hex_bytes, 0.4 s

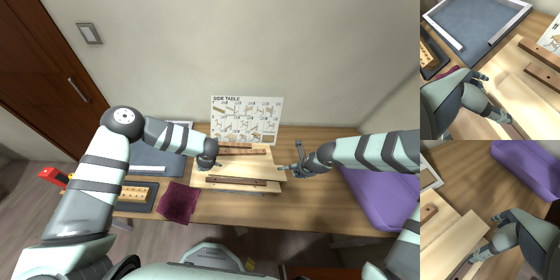R 341 574 313, -46 83 32, 88 47 5, 60, tips 13 -10 103, 13 89 104, 5 37 62, -9 34 56. L -6 588 352, 54 81 25, 84 -48 -26, 60, tips 13 10 103, 13 -89 104, 5 -37 63, -8 -33 56. Base. Head 6 48. Camera 718, -1 75 66, 100 2 0

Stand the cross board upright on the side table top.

71B91C9147FFA516B14178008008008008008008008008008008008007697EB8DB7F39908F0415800800800800800800800800800800800800800800800800800
